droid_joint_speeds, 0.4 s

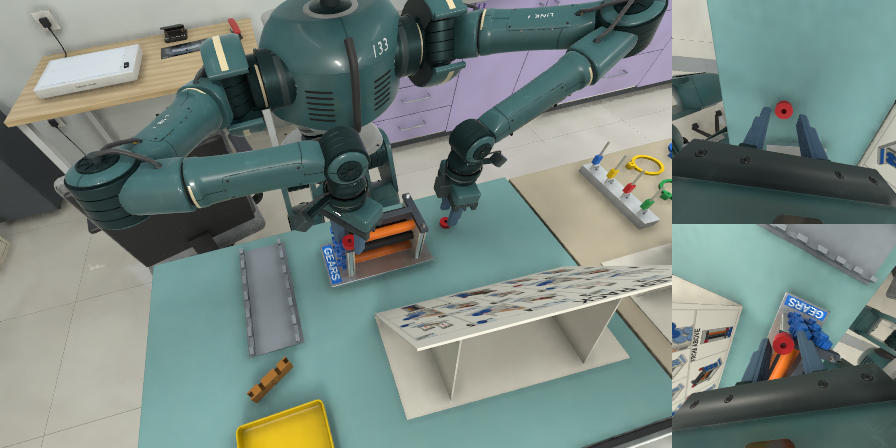R joints 100 35 -94 121 -82 88 143, 356 -93 146, 0 0 -100, -84 -54 0, 37. L joints 110 44 -127 136 -96 64 166, 303 167 46, 0 0 -100, 98 -20 0, 37. Torso joints 383. Base. Camera 690 -193 661, -59 14 -80, 32 95 -7

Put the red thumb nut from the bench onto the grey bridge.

[0.00, 0.00, 0.00, 0.00, 0.00, 0.00, 0.00, 0.67, -0.25, 0.03, 0.09, -0.04, -0.19, 0.06, 0.03, 0.66, 0.001, 0.000, 0.000, 0.000]
